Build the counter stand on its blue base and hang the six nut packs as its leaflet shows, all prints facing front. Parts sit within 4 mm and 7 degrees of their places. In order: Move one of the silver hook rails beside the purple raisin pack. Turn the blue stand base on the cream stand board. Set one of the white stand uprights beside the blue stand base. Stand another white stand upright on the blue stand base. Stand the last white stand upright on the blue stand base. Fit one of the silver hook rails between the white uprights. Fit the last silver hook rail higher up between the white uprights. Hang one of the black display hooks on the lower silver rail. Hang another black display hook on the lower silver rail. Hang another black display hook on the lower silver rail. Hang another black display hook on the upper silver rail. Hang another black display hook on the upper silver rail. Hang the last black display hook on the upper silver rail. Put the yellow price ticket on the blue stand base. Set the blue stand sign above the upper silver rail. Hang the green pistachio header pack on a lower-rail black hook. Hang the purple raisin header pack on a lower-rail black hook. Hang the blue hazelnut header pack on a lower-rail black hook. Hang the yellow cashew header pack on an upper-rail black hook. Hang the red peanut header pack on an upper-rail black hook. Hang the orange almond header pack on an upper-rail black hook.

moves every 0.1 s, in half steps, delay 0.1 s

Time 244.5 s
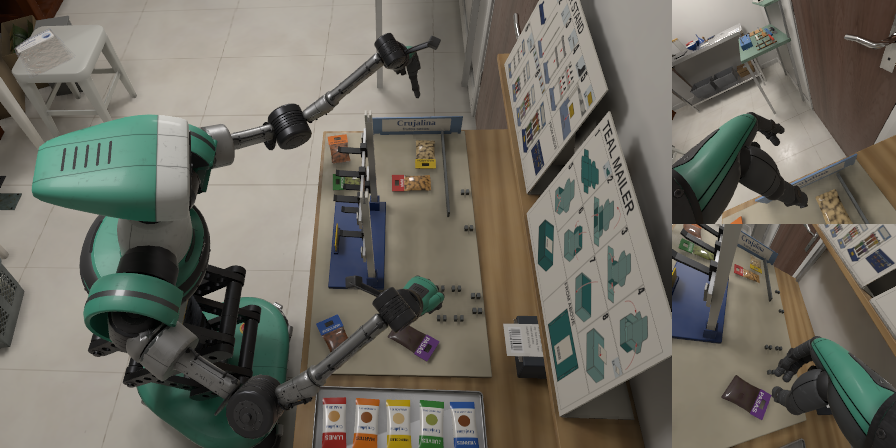C555 R524778385501600501557499582013t515533624i523561625m506561625r490541566l479539559e446770334 L538765549531595498495500400096t515511623i523397625m506400625r490459566l479461560e453769516

hold
Lm500498500
hold
L498506501502500504500t500491502i500505501m500504500
L494524501501500513500t500485502i500510501m500510500
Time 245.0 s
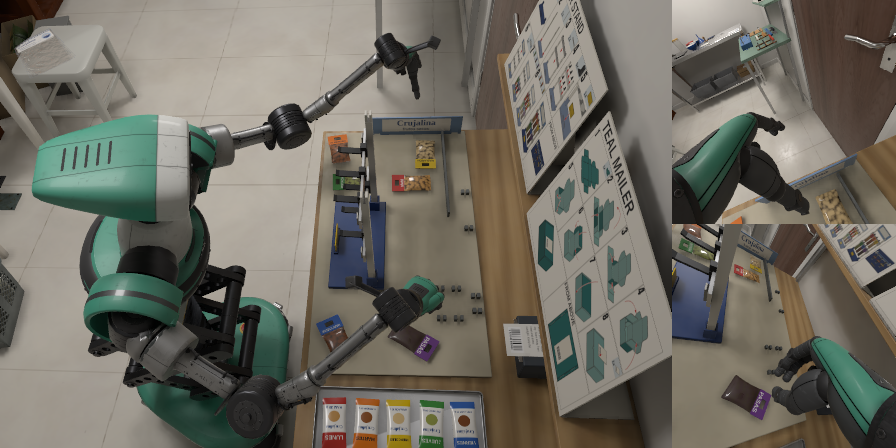C555 R524778385501600501557499582013t515533624i523561625m506561625r490541566l479539559e446770334 L538765549530595499495500400096t515511623i524396625m506394625r490459566l479461560e453769516

L492544501501500522500t500485501i500512501m500512500
L489558500501500528500t500489500i500511500m500512500
L487566501502500530500t500491500i500511500m500512500
L488570503501500528500t500488500i500510500m500512500
L490568502501500522500t500488500i500511500m500512500
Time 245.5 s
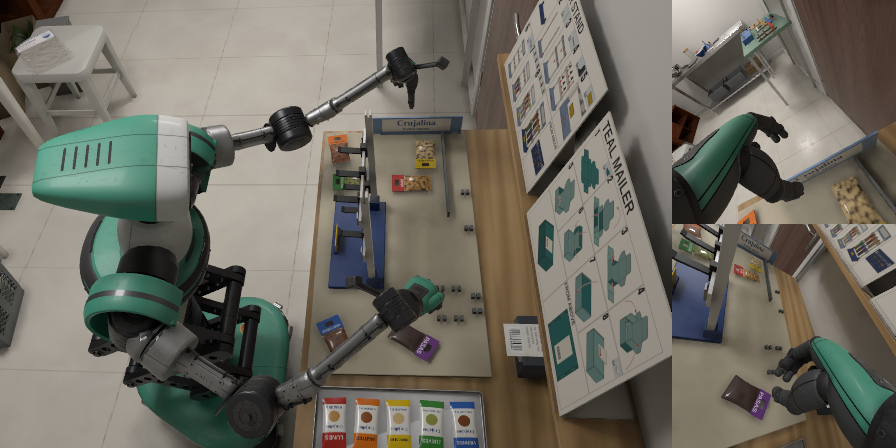C555 R524778385501600501557499582013t515533624i523561625m506561625r490541566l479539559e446770334 L535782550506600500495500400061t515490625i524415626m506414625r490459566l479461560e453770514

L494560501501500513500t500490500i500511500m500512500
L497544499t500491500i500511500m500512500
L500520500t500491500i500513500m500512500
Lt500490500i500512500m500511500
Lt500496500i500507500m500505500
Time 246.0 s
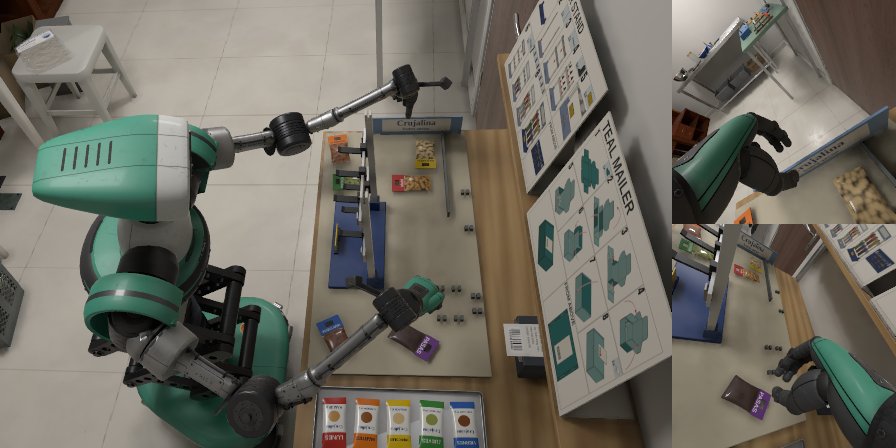C555 R524778385501600501557499582013t515533624i523561625m506561625r490541566l479539559e446770334 L534792550500600500495500400024t515474625i524435626m506434626r490459566l479461560e453774513

Lt500495500i500504500m500504500
L500508500t500496499i500503499m500502499l500500499
L506530498t500499500i500501500m500501500
L507548497497498499500t500499500m500501500
L506548498i500499500
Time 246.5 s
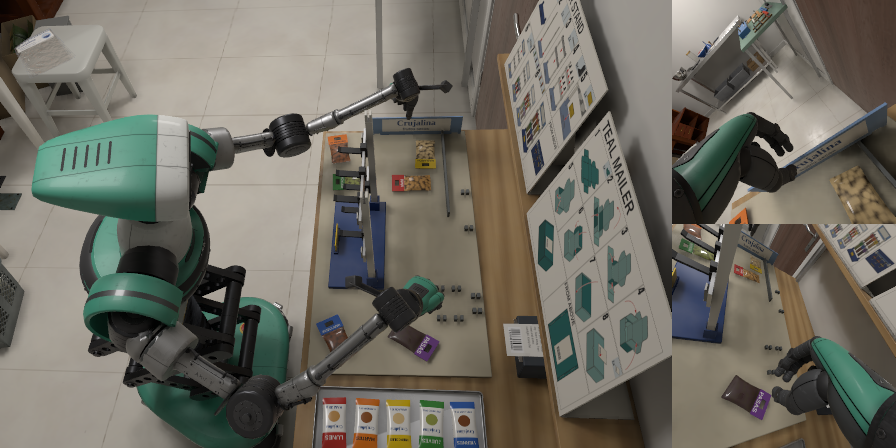C555 R524778385501600501557499582013t515533624i523561625m506561625r490541566l479539559e445770334 L535799550500600499496499400019t515471625i524437626m506436625r490460566l479461559e452775512

L502538499500500500500
L500518500l500500501
hold
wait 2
Lt500497500i500502500m500502500
Lt500494500i500505500m500505500
